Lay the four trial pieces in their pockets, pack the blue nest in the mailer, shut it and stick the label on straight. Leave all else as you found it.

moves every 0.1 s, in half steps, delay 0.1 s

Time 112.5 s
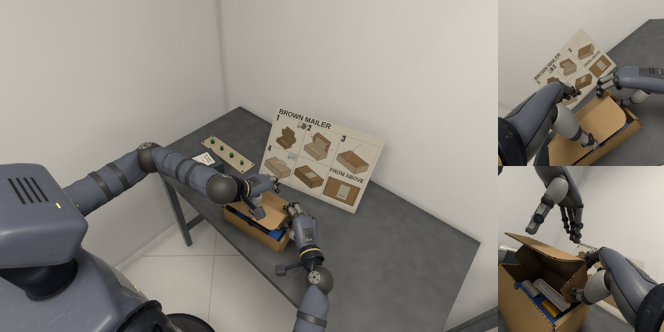C546 R527682371471557577509422562041t515519625i524575625m506575626r490540566l478540559e514697249 L509664373514598514431520431096t515511623i521398625m504394625r487394621l472399604e421639396

Ri499497500 L510516478487482512500r500501500e530474476
Re497494503 L510518478487482509500e527472476
L505526485490486507500e519480483
L503528495e507482493
Ri500496500e501502499 L500534500499498501500e500482500
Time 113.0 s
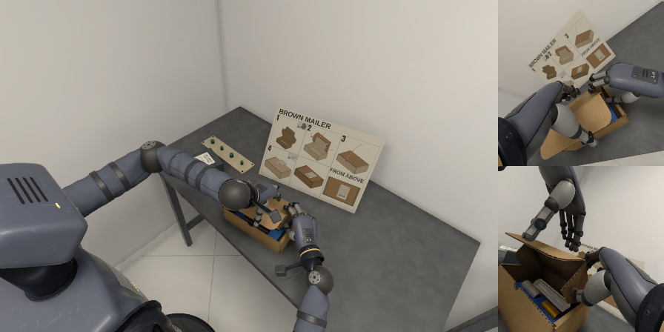C546 R527682371471557577509422562042t515519624i523575626m506575626r490540566l478540559e514697249 L510669367505600506440508420096t515509624i521397625m504397625r487397621l472398604e427633391

L499536501e494482503
R504498499t502502501e504502499 L500524500e499488501
R514494495 L500508500
R525486491
R530478489i500498499
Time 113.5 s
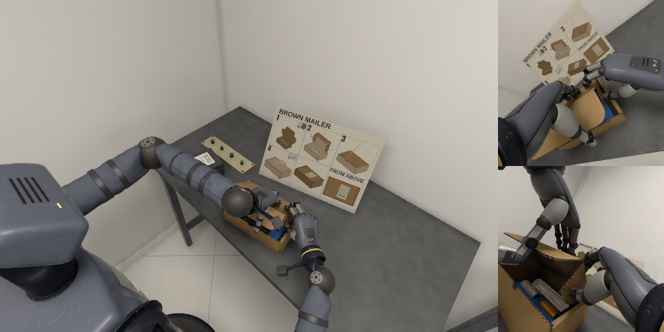C546 R528682371471557577509422562041t515518625i524574626m506575626r490540566l478540559e514696249 L511675367504600505441507419096t515509624i521397625m504396625r487397621l472398604e427630391

R536472495496500501500t501493500i500509500m500508500 Lm499501500
R538474504490498504500t500483500i500519500m500516500 Li501502500m499502500
R533486513483494508500t499479499i500522500m500519499 Li501502501
R527502524475492511500
R522512531471490513500m500506500 Li500502501m500502501
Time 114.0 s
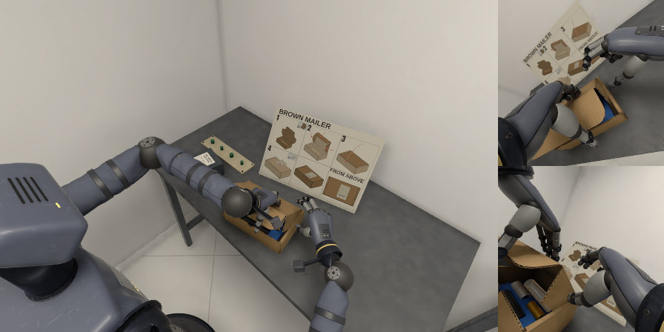C546 R537677370467562572510427568070t516505625i523590626m506590626r490540566l478540559e522690251 L511675367504600506441507419096t515509624i521396625m504396625r487397621l472398604e427630391

R518516532470490511500
R517518531470490511500
R515522529468490512500 Li500502501
R514524528469490514500 Lm500502500
R513526526469490514500
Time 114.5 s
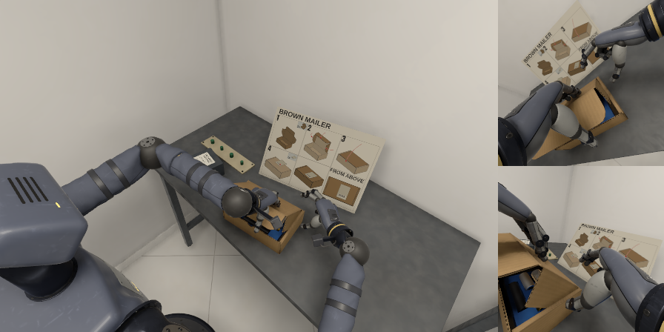C546 R542682377453574548510450586083t515497624i523596625m506596626r490540566l478540559e531681265 L511675367504600506441507419096t515509624i521397625m504397625r487397621l472398604e427630391

R512530522468490512500 Lm500502500
R509532519470490511500
R509536516470490511500
R508538515468490512500
R506538516468490512500 Li499502501
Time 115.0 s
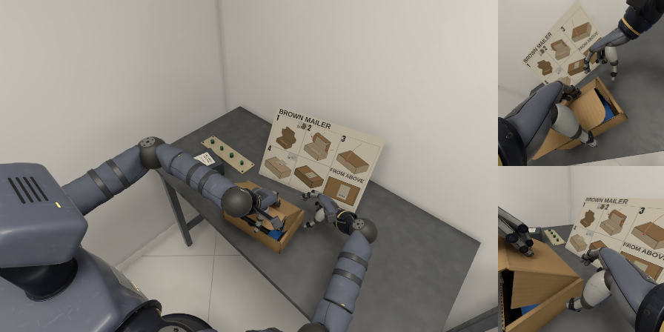C546 R545691382440577521505478597084t515497624i523596625m506596626r490540566l478540559e533674283 L511675368504600506441507419096t515509624i521397625m504397625r487397621l472398604e427630391

R506538516470490511500
R504526510478494509500
R500510503490498504500
hold
hold
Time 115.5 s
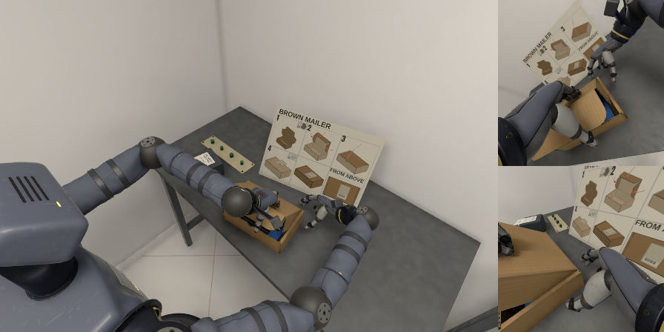C546 R546698384432573500500500600084t515497624i523596625m506596626r490540566l478540559e532666299 L511676368505600505441507420095t515509624i521399626m504398625r487397621l472398604e427630391

R500502500t500503501i500499500 L499502499500500500500i500499500
R494506500500502500500t500511501i500491500m500491500 L496510493506500495500
R489510497500504500500t500512500i500488500m500489500 L492518485513500491500
R488512495501506499500t500503500i501500500m500498500 L490524482516500488500
R488510495501508499500t500510499i500495500m500495499r500500499 L491524484515500489500
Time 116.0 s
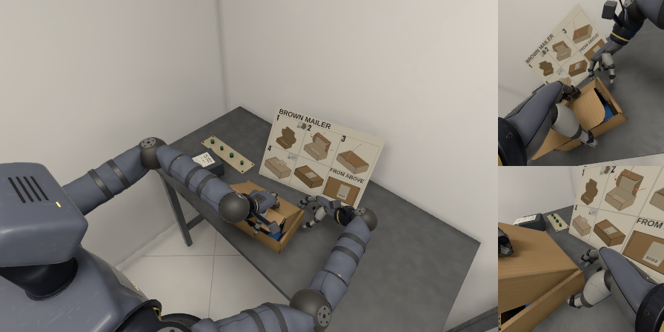C546 R544700384432573501501500600066t515506625i523587625m506589626r490540566l478540559e532668297 L510677366508599510441513420096t515509624i521397625m504397625r487397621l472398604e427631391

R492506497t500502500i500497500m500496500r501500500 L497520497i501502500
Rt500510499i499494500m500494499r500500499l501500500 L507514510500500500500e500522503
Rt500498500i500499500m500499500r500500501 L509512513501500499500m500502501e499532501
R500500500e504496499 L507512510510500493500i500504501e501524499
L503510506516500488500e500522500
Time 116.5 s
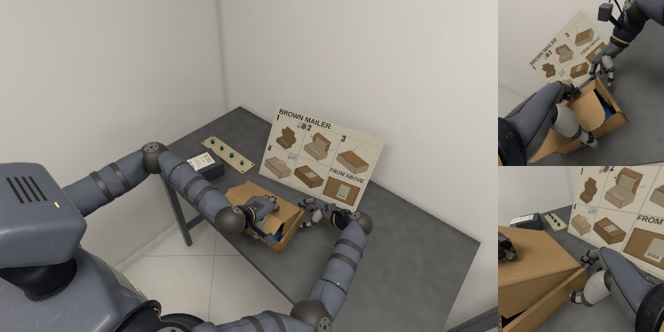C546 R543701384432574504505500600054t515514624i523584626m506583625r490540565l479540559e532671293 L510682366513598518442522421096t515510624i521398625m504397625r487397621l472398604e428635391

Ri500499500e500496500 L503508506519500485500e500532497
L504510507519500485500i500503501e500540497
Ri500498500 L507510510518498487500m500500499e500538494
L508514515513498491500t500498501i500501501m500499500e499538496
Ri501498500 L510512518509500495500m500499500e496528498
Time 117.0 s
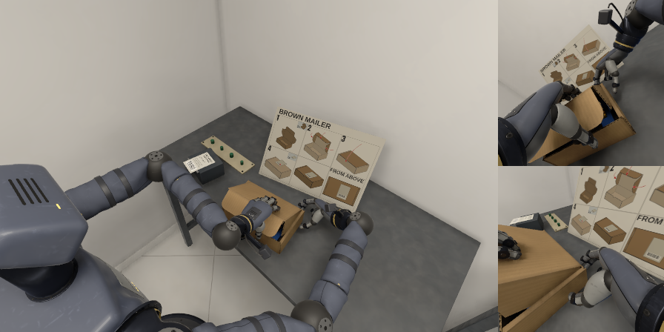C546 R543701383432574503505500600059t515510624i523584625m506584625r490540566l479540559e532671292 L512684368525591533446541427096t515510624i521400626m504399626r487397621l472398604e428644390

L513514521501500499500i499498500m500499500e494526500
L514512522497500503500e494522500
L513512523494500505500t501498501e494514503
Ri500497500 L514508522490500507500i500498500e497502503
L515510519485500511500
